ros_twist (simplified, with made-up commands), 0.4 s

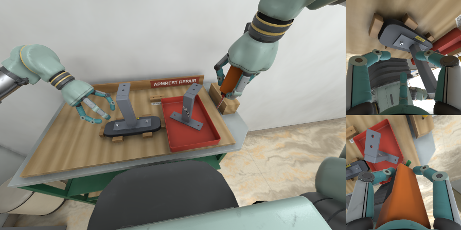R 376 -224 1103, 23 -3 -97, -75 -64 -16, 41, tips 0 -28 145, 28 16 146, -23 12 146. L 443 194 971, -25 -54 -81, 91 -41 -1, 61, tips 0 38 141, 33 -19 141, -34 -19 141. Base. Head -8 48. Camera 104 -11 1316, 66 -10 -75, -15 -99 0

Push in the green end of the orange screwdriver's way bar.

right_twist: {linear: {x: 0.010, y: 0.231, z: 0.001}, angular: {x: -0.06, y: 0.11, z: 0.63}}
right_gripper: {position: 0.026}
right_thumb: {thumb_x: 0.000, thumb_y: 0.000, thumb_z: 0.000}
right_index: {index_x: 0.000, index_y: 0.000, index_z: 0.000}
right_middle: {middle_x: 0.000, middle_y: 0.000, middle_z: 0.000}
left_twist: {linear: {x: -0.005, y: 0.034, z: 0.103}, angular: {x: -0.55, y: -0.32, z: 0.16}}
left_gripper: {position: 0.062}
left_thumb: {thumb_x: 0.000, thumb_y: 0.003, thumb_z: 0.001}
left_index: {index_x: 0.000, index_y: 0.000, index_z: 0.000}
left_middle: {middle_x: 0.000, middle_y: 0.000, middle_z: 0.000}
cmd_vel: {linear: {x: 0.000, y: 0.000}, angular: {z: 0.000}}
head: {pan: 0.00, tilt: 0.00}
